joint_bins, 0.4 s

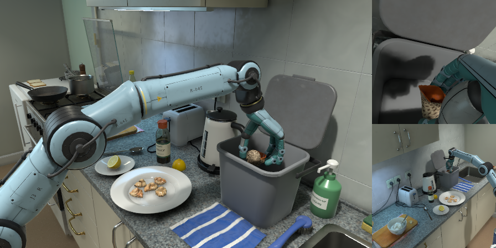R joints -29 34 2 48 -9 73 22, 970 381 184, -22 -3 -98, 97 12 -22, 52, tips 18 19 148, 25 89 149, 5 88 149, -15 82 145, -33 104 130. Camera 751 -385 599, 1 93 -38, 100 -1 0

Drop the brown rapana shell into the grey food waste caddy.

132 144 134 126 140 136 123 83 128 128 128 128 128 128 128 128 128 128 128 128 128 128 128
